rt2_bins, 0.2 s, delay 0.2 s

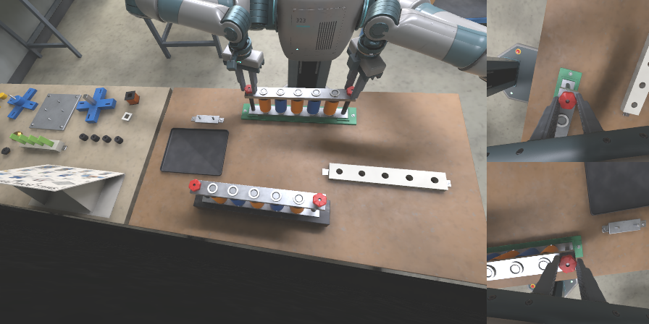R 397 -223 160, 0 0 -100, -27 -96 0, 36. L 393 139 159, 0 -1 -100, 92 39 0, 36. Base. Camera 964 -33 844, -36 -21 -91, -17 97 -16

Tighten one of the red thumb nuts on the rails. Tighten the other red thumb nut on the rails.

0 128 128 131 128 128 128 151 128 128 131 128 128 128 151 128 128 128
